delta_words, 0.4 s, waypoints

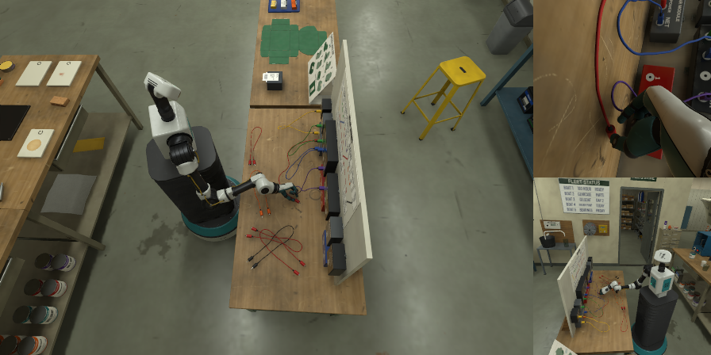R 88 1535 677, 60 64 -48, 62 1 78, 10, tips 15 29 124, 15 64 126, 6 44 74, -10 40 66, -21 39 60. Base. Camera 1562, -4 88 47, 100 5 0

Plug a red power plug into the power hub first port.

R left 1 down 14 tipaway 0 close 1t500500500i500500500m500500500r500500500l500500500 B500500500
